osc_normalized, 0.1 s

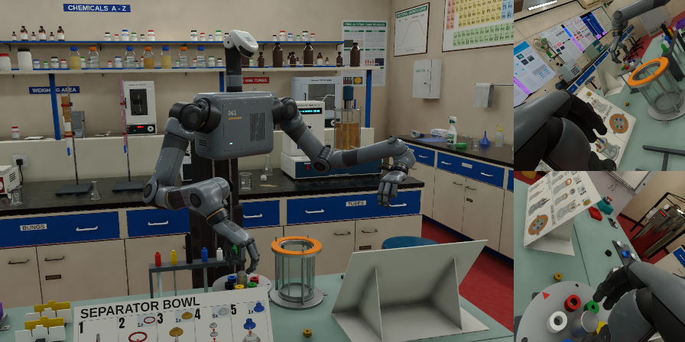R 518 -316 222, 0 0 -100, 92 39 0, 46, tips 17 16 123, 26 78 124, 6 78 125, -13 40 67. L 510 341 281, 11 -33 -94, -31 88 -35, 33, tips 17 -22 123, 26 -71 124, 6 -71 124, -13 -40 67. Base. Camera 1495 -996 730, -78 59 -20, 61 79 -2

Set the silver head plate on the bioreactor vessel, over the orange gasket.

[0.001, 0.006, -0.048, 0.000, 0.000, 0.000, 0.04, 0.000, 0.000, 0.000, 0.000, 0.000, 0.000, 0.000, 0.000, 0.000, 0.000, 0.000, 0.000, 0.000, 0.000, 0.000, 0.000, 0.000, 0.000, 0.32, 0.000, 0.000, 0.000, 0.000, 0.000, 0.000, 0.000, 0.000, 0.000, 0.000, 0.000, 0.000, 0.000, 0.000, 0.000]
